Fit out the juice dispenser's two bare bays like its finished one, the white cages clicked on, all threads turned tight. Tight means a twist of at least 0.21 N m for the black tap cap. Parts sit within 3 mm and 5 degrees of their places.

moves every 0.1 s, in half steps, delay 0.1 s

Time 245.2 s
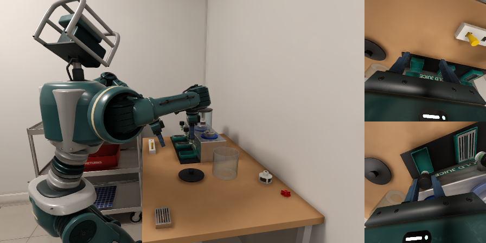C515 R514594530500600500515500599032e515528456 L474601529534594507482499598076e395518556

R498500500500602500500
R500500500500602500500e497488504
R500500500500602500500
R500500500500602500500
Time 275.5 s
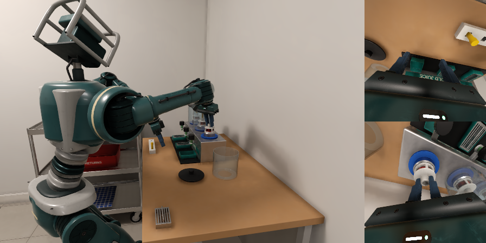C515 R540578535518597518430500571020e517522451 L474601529534594507482499598076e395518556

hold
hold
hold
hold
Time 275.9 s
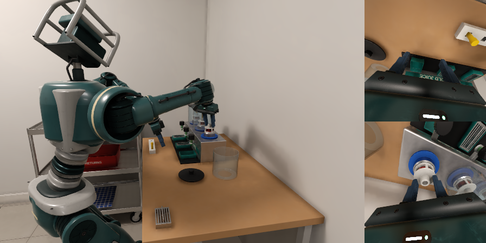C515 R540578535518597518430500571039e517522451 L474601529534594507482499598076e395518556

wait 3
R500478500
R502454500498500502484
R503440494
R504444483498500502500
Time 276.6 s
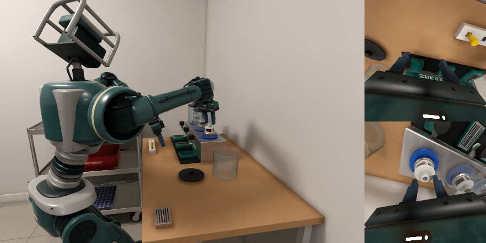C515 R541570534517597517430500571025e516518451 L474601529534594507482499598076e395518556

R513462460496502502500
R521484439495502505500
R527508422493504507500
R529524410493504509500
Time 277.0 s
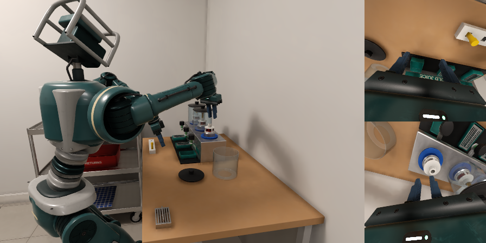C515 R544565524515598514431500572023e521516442 L474601529534594507482499598076e395518556

R531532406493504509500
R531532406491504509500
R529532406491504509500
R529534406491504509500
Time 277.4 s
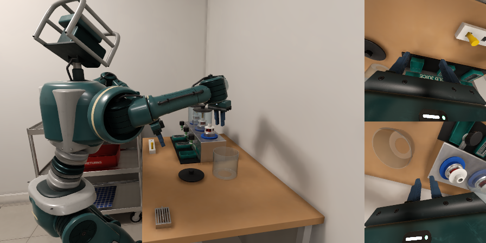C515 R551572503509599508433500574023e527519425 L474601529534594507482499598076e395518556

R531534406493504509500e512514432
R531532408493504509500e506508435
R529530410493504507500e505514439
R528532414493502507500e504518447
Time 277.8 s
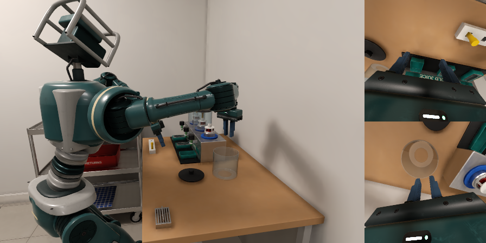C515 R557579482502600503435499576023e529522410 L474601529534594507482499598076e395518556

R522536433495502505500
R515540458
R508536481
R501530494
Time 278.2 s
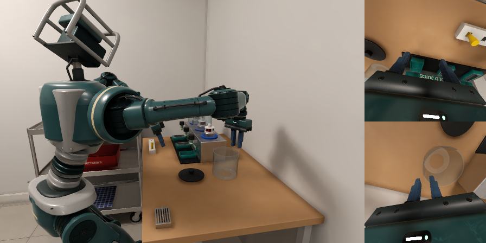C515 R561587470500600500436500577023e529526403 L474601529534594507482499598076e395518556

R498518500
hold
hold
hold
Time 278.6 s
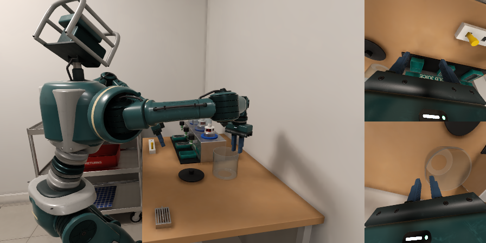C515 R561590469500600500436500577023e529527403 L474601529534594507482499598076e395518556

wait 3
R502516502
R502532502
R500544500
R500544500502500500500
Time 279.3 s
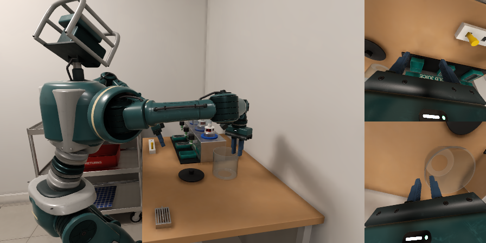C515 R562596470500600500436500577023e529529404 L474601529534594507482499598076e395518556

R500538500
R500526500
R500514502
R500504500
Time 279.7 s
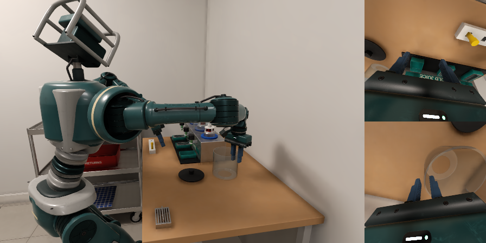C515 R562603470500600500436500577023e530531404 L474601529534594507482499598076e395518556

hold
R500500500500500500478
hold
hold
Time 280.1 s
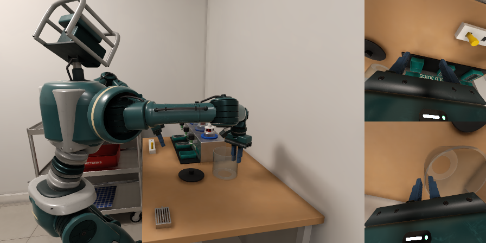C515 R562603470500600500436500577008e530531404 L474601529534594507482499598076e395518556

hold
hold
hold
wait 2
R500480500
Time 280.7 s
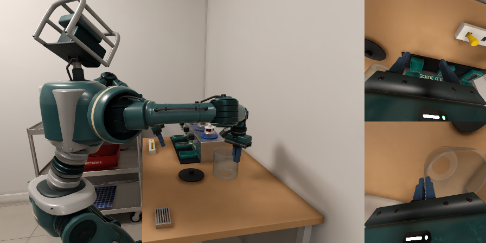C515 R562603470500600500436500577004e530531404 L474601529534594507482499598076e395518556

R498456502
R495430513500508500500
R491412523500516500500e498464514
R486404536502522500500e497458523
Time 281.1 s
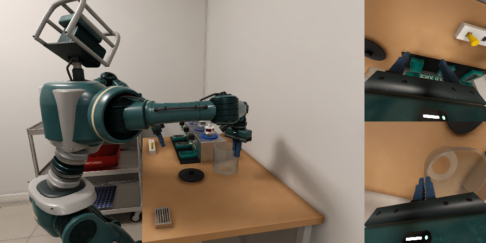C515 R561589472500600500441500581004e529526405 L474601529534594507482499598076e395518556

R481406543502524500500
R478410551500524500500
R476412555500522500500
R477416557500522500500
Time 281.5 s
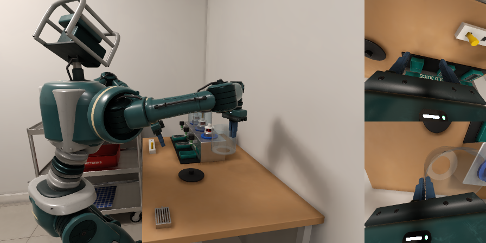C515 R556569483500600500457500590004e528518414 L474601529534594507482499598076e395518556

R473418562502524500500
R472422566502524500500
R470426570500522500500
R469434574500522500500
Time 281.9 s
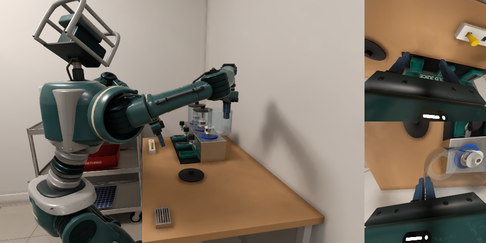C515 R550551498500600500473500596004e524510429 L474601529534594507482499598076e395518556

R465444579502522500500
R467460579502522500500
R470478572500518500500
R478510553500510500500
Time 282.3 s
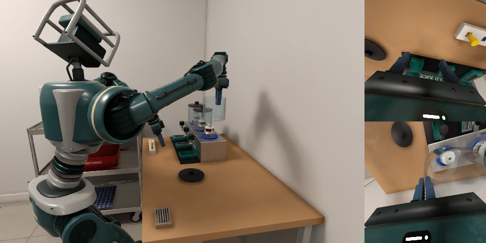C515 R544542513500600500488500599004e514507448 L474601529534594507482499598076e395518556

R486536534502506500500
R496542515502502500500e504512500
R498534504
R500518500
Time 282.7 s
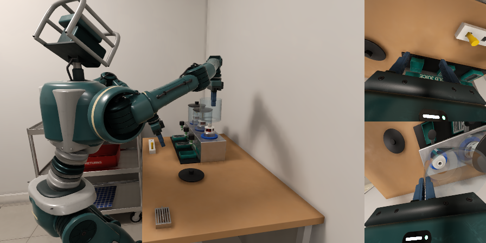C515 R541549519500600500492500600004e514509451 L474601529534594507482499598076e395518556

hold
hold
hold
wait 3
R498516500
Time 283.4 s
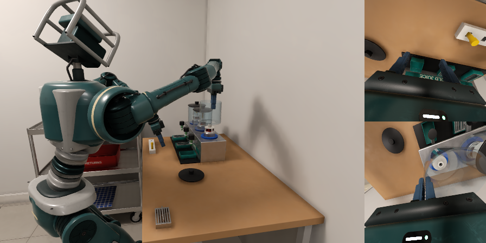C515 R541551519500600500492500600004e514510451 L474601529534594507482499598076e395518556

R498534502502500500500
R500544502
R498546502
R498546500
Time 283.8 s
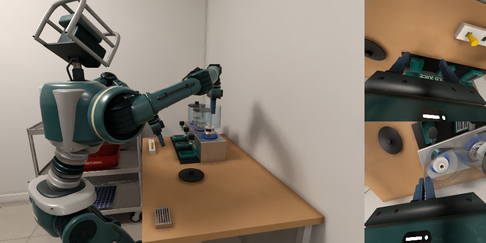C515 R541561520500600500492500600004e516513449 L474601529534594507482499598076e395518556

R500544500
R500540500
R498532500
R500516500
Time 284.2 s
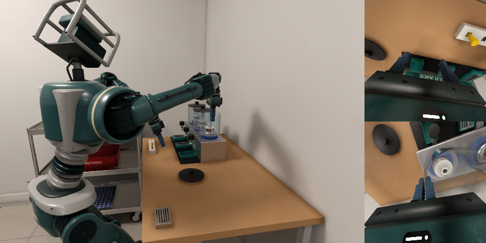C515 R541570519500600500492500600004e518517448 L474601529534594507482499598076e395518556

hold
R500498500
hold
R500500500500500500518
hold
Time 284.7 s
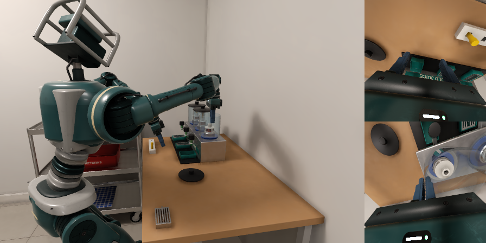C515 R541570519500600500492500600005e518518448 L474601529534594507482499598076e395518556

hold
hold
hold
hold
R500482500 L495490507498494504460
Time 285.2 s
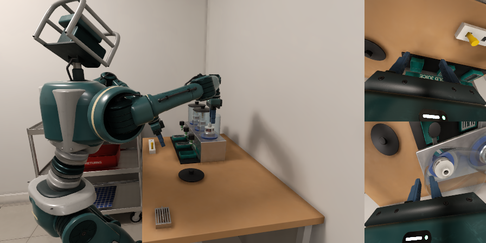C515 R541570519500600500492500600022e518518448 L474601529534594507482499598076e395518556

R500464500 L486480518499486508460
R498450500 L474482535496474515460
R498446500 L464492549492462521467
R493456493 L457498558491454523500
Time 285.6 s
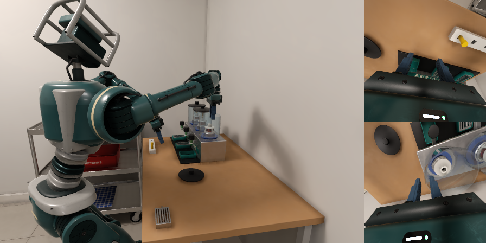C515 R541561519500600500492500600022e517514449 L470598535525597508467500595050e392516557

R483470480 L453498562489452526500
R472482465 L455498558487454524500e483502506
R462488454e519478441 L462502549486462520500e485502506
R460492452 L472512536490474513500
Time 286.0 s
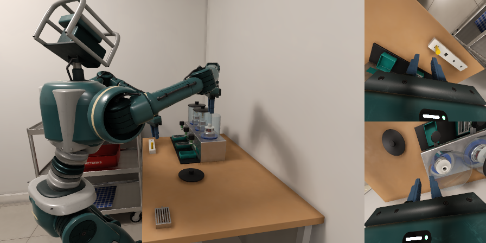C515 R536555514500600500491500600022e520509440 L460598548505600504437500578031e388517558

R465498460 L482524520495486507500
R477508475 L493530509
R490514487 L498528502
R498512496 L500518500
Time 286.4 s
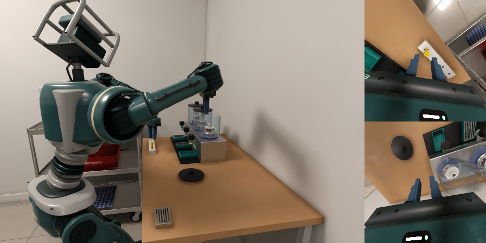C515 R529555507500600501492499600022e522509432 L456603552500600500430500571031e387520559

L500506500
hold
hold
hold
hold
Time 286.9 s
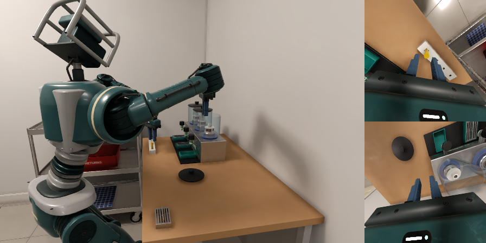C515 R529557506500600500492500600022e522509432 L456604552500600500430500571031e388521559

hold
L496516500
L494532501
L494536501
L498528500
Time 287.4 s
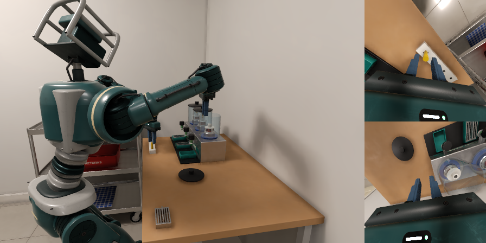C515 R529557506500600500492500600022e522509432 L455610552500600500430500571031e388524560

L498514500
L500504500
hold
L500500500500500500478
L500500500
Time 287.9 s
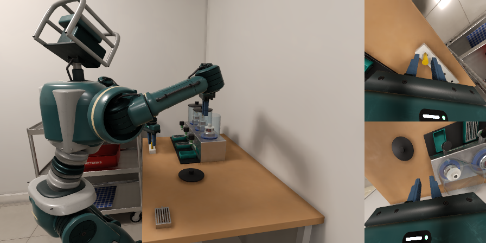C515 R529557506500600500492500600022e522509432 L455612552500600500430500571030e388525560

hold
hold
hold
hold
L500502500500500500495
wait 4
L500486500e500486498
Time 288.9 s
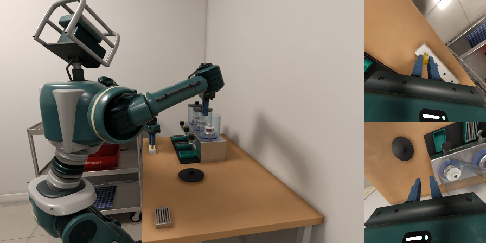C515 R529557506500600500492500600022e522509432 L455612552500600500430500571014e388525560

L500468500
L500452500
L500444500
L500438502
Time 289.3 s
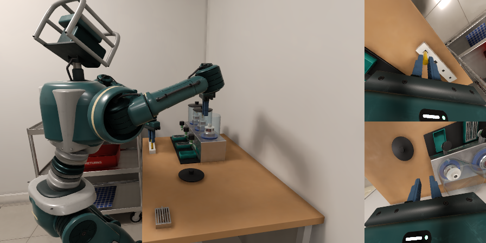C515 R529557506500600500492500600022e522509432 L455604552500600500430500571014e386519560

L500440502
L500464500
L500492500
L500504500
